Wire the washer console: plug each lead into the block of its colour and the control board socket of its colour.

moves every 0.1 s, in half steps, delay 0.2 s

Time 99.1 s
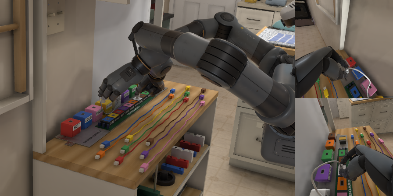C519 R505631641441577526564524574002t515532623i524558625m506545563r486543557e578566663 L478607568460577550560481578001t510467624i524444626m506455563r486457557e547554484

R499512504491502501500t503519494i498481492
R501508504e506498506
R499504502501500498500
R498504499
hold
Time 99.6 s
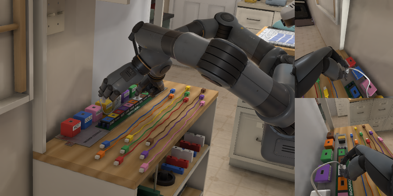C519 R505632641441577526565526571002t514533623i524557625m506545564r486543557e578566663 L478607568460577550560481578001t510467624i524444626m506455563r486457557e547554484

R500504500501498498500
Lt505485496
Rt506520493i499481491
R499506502496506501500t507527489i498475487
R499508502490512503500i498474486
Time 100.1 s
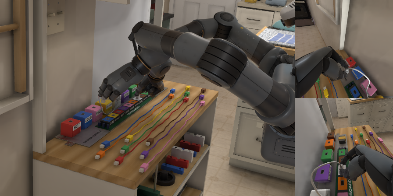C519 R504632641442577527565524572001t514533623i524557625m506545564r486543557e577565662 L478607568460577550560481578001t509467624i524444626m506455563r486457557e547554484

R499508502488516504500t507528488
R499510504486518504500
R496512505483520507500
R494516506478522507500
R495520509478516507500
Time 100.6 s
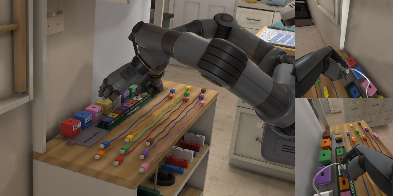C519 R504632641442577527572533561000t512534622i524557624m506545564r486543557e577567663 L478607568460577550560481578000t509467624i524444626m506455563r486457557e547554484

R499524510481508506500
R502526507489502502500t509527489
R501528503
R498528499506500494500
R495528496514500490500
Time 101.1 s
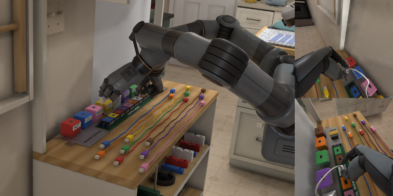C519 R505633642439576522575546548000t510533622i524554623m506545564r486543557e581569668 L478607568460577550560481578000t509467624i524444626m506455563r486457557e547554484

R489524496513500492500
R489514500508500494500
R490516505501500498500
R488518509493498502500
R490520509486498504500
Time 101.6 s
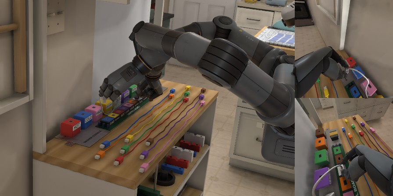C519 R504635642443577528577538551000t508533622i524553622m506545564r486543557e577570664 L478607568460577550560481578000t509467624i524444626m506455563r486457557e547554484

R494522511483500505500
R496514505496500501500
R496502499508500494500
R495498496511500493500
hold
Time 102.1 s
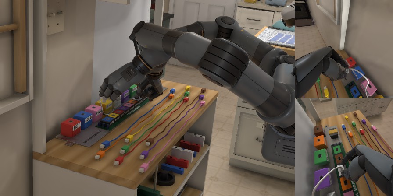C519 R505635642441577523575543549000t507533622i524553622m506545564r486543557e580570667 L478607568460577550560481578000t509467624i524444626m506455563r486457557e547554484

R496500499t512526490
hold
hold
R499502497502500501500
R499502496504500499500t512524492i498480490
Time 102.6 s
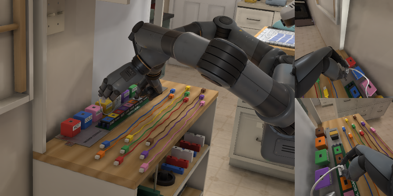C519 R504634642443578526577540551000t507534622i524553623m506545564r486543557e578570665 L478607568460577550560481578000t509467624i524444626m506455563r486457557e547554484

Rt512522493i499482491
Rt512521493i499483491
Rt511520494i498483492
Rt511519494i499484492
Rt508515496i499488494
Rt503505499i500496498
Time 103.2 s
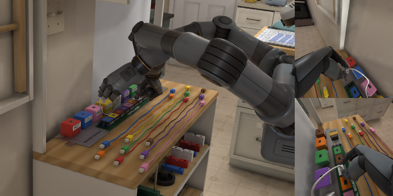C519 R504634642443577528577538551000t508534622i524554623m506545564r486543557e577569664 L478607568460577550560481578000t509467624i524444626m506455563r486457557e547554484

Rt500499500i500501500
Rt500499500i500501500
Rt500498500i500501500
R500500500t500498500i500501500
Rt502495500i500504500m500500502r500499502
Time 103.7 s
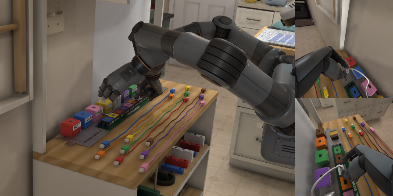C519 R504635642443577528577538551002t507532622i524557623m506545564r486543557e577569664 L478607568460577550560481578000t509467624i524444626m506455563r486457557e547554484

Rt506496501i501507501m500499505r500499505
R500500500t508497501i501509501m500498507r500499505
Ri501508502m500499507r500499506
R500500500501498498500t504500501i501507502m500500506r500499505
R499490502506488496500i500507502r500499504
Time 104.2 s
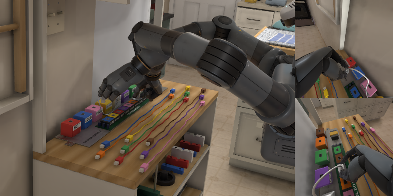C519 R504634641443577527577539551009t514527623i525562623m506543571r487541562e577569664 L477607568460577550560481578000t509467624i524444626m506455563r486457557e547554484

R501480503513478494500i501507502
R502474501517474493500t501500500i500502501r500500501
R500472500518474491500i500497500
R498470499516474491500
R498474499515474493500i500497499
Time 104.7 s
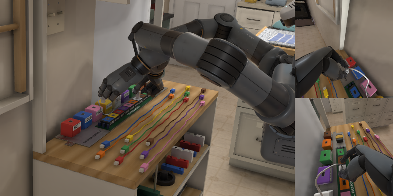C519 R504629642442578525567528569012t516527623i525568626m506544574r487540566e578566663 L478607568460577550560481578000t509467624i524444626m506455563r486457557e547554484

R500484500510484495500
hold
hold
hold
hold
R502500501t500502500i500498500
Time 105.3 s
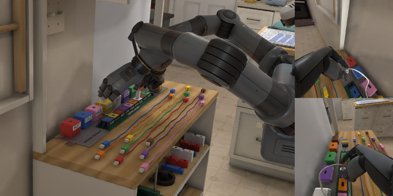C519 R504626642442578524559520578010t517527623i525565625m506544574r487540566e579563663 L477607568460577550560481578000t509467624i524444626m506455563r486457557e547554484

R504500499t500504500i499496500
R504504499t500504500i499495500
R502506501t500504500i499495500
R500508500t500504500i499495500
R498510499t500504500i500496500 Lt507486497
R496514499t500504500i500497500
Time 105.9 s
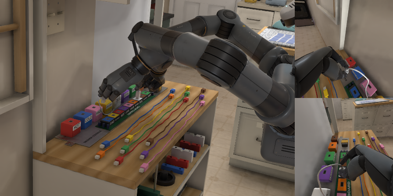C519 R505626642442578524559520578004t517531623i525560625m506544574r487540566e580563663 L477607568460577550560481578000t509467624i524444626m506455563r486457557e547554484

R496514501t501503499i500496499
R495514502t500505498i499493497m500500499r500500498
R496518505t500505498m500500497
R501520504r500500497
R503520503i500496499
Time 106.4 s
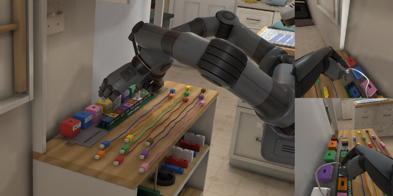C519 R504629642442577524559520578000t517535623i524555624m506544574r487540566e579564663 L478607568460577550560481578001t510467624i524444626m506455563r486457557e547554484

R504520501m500500499
R503518499
R499518497
R495518496
R494518500499498497500
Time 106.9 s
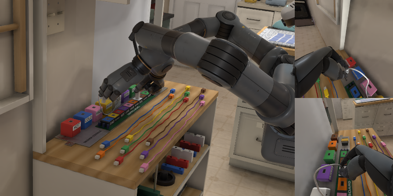C519 R504629641441577524559521578000t517533623i524553624m506544571r487540563e579565663 L478607568460577550560481578001t510467624i524444626m506455563r486457557e547554484

R495516502
R499508504
R501502503
R501500503
hold
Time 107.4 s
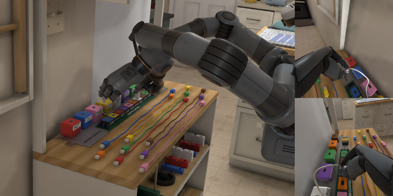C519 R504629641441577524559521578000t516533623i524553624m506544571r487540563e579565663 L478607568460577550560481578001t510467624i524444626m506455563r486457557e547554484

hold
Rt501506499i500497499
Rt501507498i500496498m500500499r500501499
Rt501508498i500495498
Rt501505499i500498499r500501500
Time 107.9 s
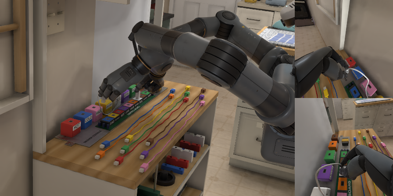C519 R504628641441577524559521578000t517535623i524553624m506544571r487540563e579564663 L478607568460577550560481578001t510467624i524444626m506455563r486457557e547554484

Rt500498500i500505500m500500502r500499502
Rt500493500i501511501m500500504r500499504
Rt500491500i501512501m500500504r500499504
Rt499492501i501511502
Rt500496501i501504501
Rt500499500
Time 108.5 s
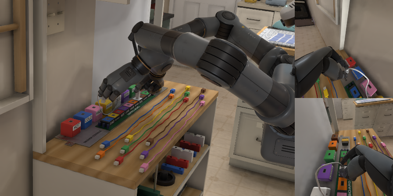C519 R504629641442578524559520578006t517530623i525562624m506544574r487540566e579564663 L477607568460577550560481578001t510467624i524444626m506455563r486457557e547554484

Rt500501500i500499500
R500490500
R500478500
R502478501
hold
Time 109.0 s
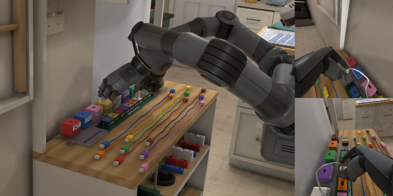C519 R504627641442578523559520578011t517527624i525566625m506544574r487540567e579564663 L477607568460577550560481578001t510467624i524444626m506455563r486457557e547554484

hold
hold
Rt500505500i499494500
hold
R503500499t500505500i499493500
Rt500505500i499494500
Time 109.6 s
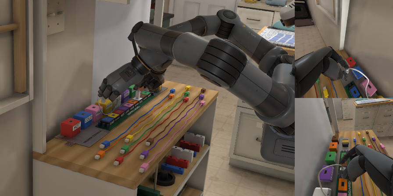C519 R504626642442578523559520578007t517530624i525563625m506544574r487540567e580563663 L477607568460577550560481578001t510467624i524444626m506455563r486457557e547554484

Rt500505500
Rt500505499i499493498
Rt500502500i500499499
R500504500
R500508500i500502500
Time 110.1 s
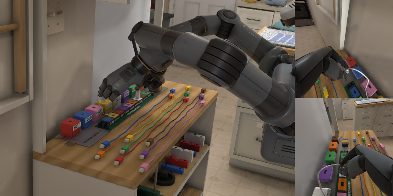C519 R504626641442578523559520578000t517537623i524554625m506544574r487540567e580563663 L477607568460577550560481578001t510467624i524444626m506455563r486457557e547554484

R500512500 Lt505485496
R498514499
R496516501
R496518501
R497524503e495504496
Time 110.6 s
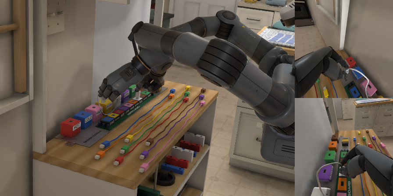C519 R504628641442578524559520578000t517537624i524556625m506544574r487540567e579564663 L477607568460577550560481578001t509467624i524444626m506455563r486457557e547554484

R498528506
R501528504i500501501
R504530501t498502499
R505528498
R501522498t497504499
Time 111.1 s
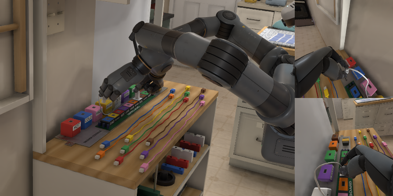C519 R504630642440577524559521578000t518535624i524555624m506544574r487540567e579564663 L478607568460577550560481578000t509467624i524444626m506455563r486457557e547554484

R497522497i500503502
R495522496t497505499i500504502
R494522498
R494518500t498505498
R496506501i500504500
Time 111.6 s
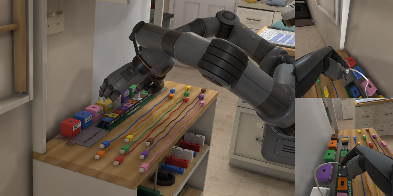C519 R504630641440576525559521578000t517535624i524554625m506544574r487540567e578564663 L478607568460577550560481578000t509467624i524444626m506455563r486457557e547554484

R499498502
R499498502
R501498503
Rt500501500
Rt502503499i500495498r500500499
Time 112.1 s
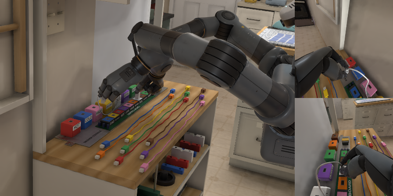C519 R503629641442578524559520578000t515538623i524558625m506544574r487540567e579564663 L477607568460577550560481578000t509467624i524444626m506455563r486457557e547555484

Rt502506498i499491497m500500497r500500497 Lt507486497
Ri499491497
Rt502503499i500496499
Rt501496500i500504500m500500501r500500501
Rt501491501i501510501m500500503r500500502
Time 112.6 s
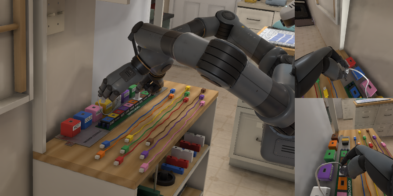C519 R504629641442578523559520578000t516538623i524555624m506544572r487540564e579564663 L477607568460577550560481578001t509467624i524444626m506455563r486457557e547554484

Rt501490501i501511501r500500503
Ri501507501
Rr500500501
hold
hold
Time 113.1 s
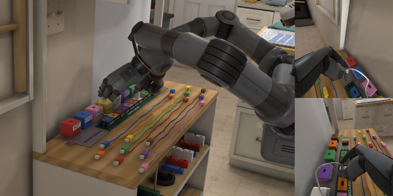C519 R504629642442578524559520578010t517528624i525565625m506544575r487540567e579564663 L477607568460577550560481578001t509467624i524444626m506455563r486457557e547554484

R503490499
R503478499
R500478500
R500490500
hold
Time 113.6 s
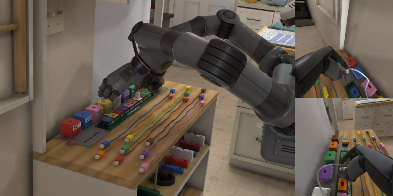C519 R504626641442578524559520578010t517528624i525565625m506544575r487540567e580563663 L477607568460577550560481578001t509467624i524444626m506455563r486457557e547554484

hold
R503496499t500497500i501503500
R507490498t500495500i501505500
R520484496
R539478497
R563470507501498496500
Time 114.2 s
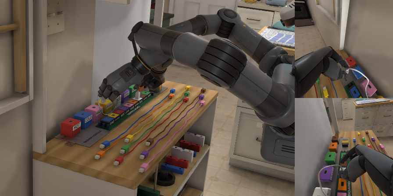C519 R505625641442578523559520578014t517525624i525568625m506544575r487540567e580562663 L477607568460577550560481578001t509467624i524444626m506455563r486457557e547554484

R580466519504494489500
R579468530510482476500e564460522
R568472536516472461500e562450509
R556478541518468453500e554460504
R547484542518466453500e547468504
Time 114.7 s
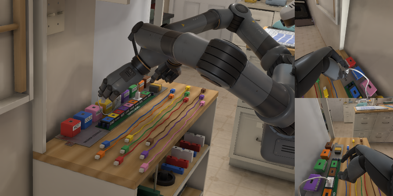C519 R521617644447581523554513583018t517523624i526570625m506544575r487540567e592556670 L478607568460577550560481578001t509467624i524444626m506455563r486457557e547554484

R540488544518466453500e544474503
R535492544520466454500e537484504 L502500507
R532496543520466454500 L507496530500496500500
R527498543520466454500 L511490561500492500500
R524504547518466453500 L516486593499486502500e475476595
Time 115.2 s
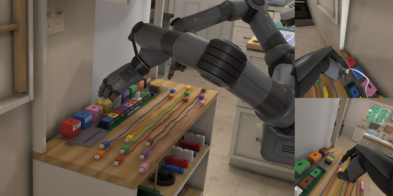C519 R536613657479594526519477596018t517523624i526570625m506544575r487540567e607548672 L478607569460577550560480578001t509467624i524444626m506455563r486457557e546554486

R522508546518466455500 L519486615499482502500e476476623
R518510545518466455500 L520488626499476502500t507484496i499517494e481486644
R515512541520466454500 L518492629501470503500t507482495i499519492e491502658
R511514542520466454500 L516502631501462503500t507480494i498521491
R509518541518464455500e518514515 L515514628502458501500t507478493i498523490
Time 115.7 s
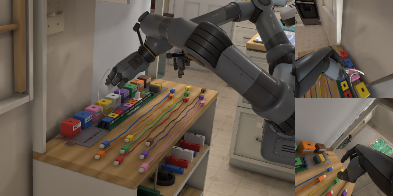C519 R542615668505592539479463591018t517523624i526570625m506544575r487540567e612548674 L482604593453577544548481585001t510467624i524444626m506455563r486457557e541550511

R509524541518464455500 L513536615502460501500t508476492i498524489
R508528539518466455500 L508552594501466503500t510474492i498526488
R503530533519468458500 L504558556501480503500
R500532525518470462500 L500550523t511475492
R498534516512478472500e495514509 L497528503t511478494i498523490
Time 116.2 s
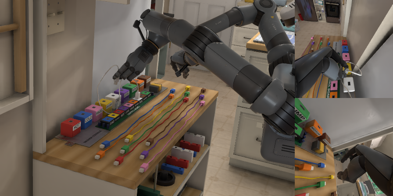C519 R545620680525577559437467570018t517523624i526570625m506544575r487540567e616551677 L485612624441577525515480597000t507465623i524446626m506455563r486457557e546563555

R499532510505486485500e495522513 Lt511485496i499517493r500500499
R500520506502494494500e497516509 Lt511487497i499515494
R503508503 L501500503t510486497
R502500501500500500500
R501498498 Lt507484496
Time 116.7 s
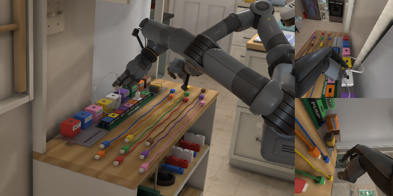C519 R545627685529564571420476554018t517523624i526570625m506544575r487540567e615554679 L484619627440577523512480597000t509467624i524445626m506455563r486457556e547568560

hold
hold
Le493510495
L500500500
L494510506505490498500
